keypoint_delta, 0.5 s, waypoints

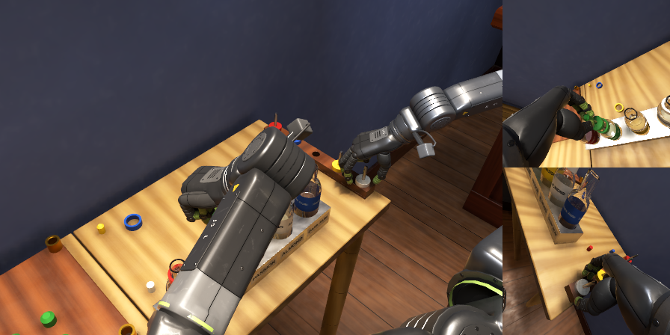R 261 733 741, 0 100 0, -99 0 14, 45, tips 15 17 124, 24 77 126, 6 77 126, -10 40 66, -21 39 59. L -55 552 468, -3 100 6, 84 6 -54, 4, tips 15 -36 124, 24 -54 125, 6 -56 125, -10 -43 56, -22 -42 51. Base. Camera 775, 0 69 73, 100 0 0

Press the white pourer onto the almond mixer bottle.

R499500500504500501495500502t500500500i500500500r500500500l500500500 L500499501496500501503501497t503483494i497510496m500507497r500500500l500500500 B500500500
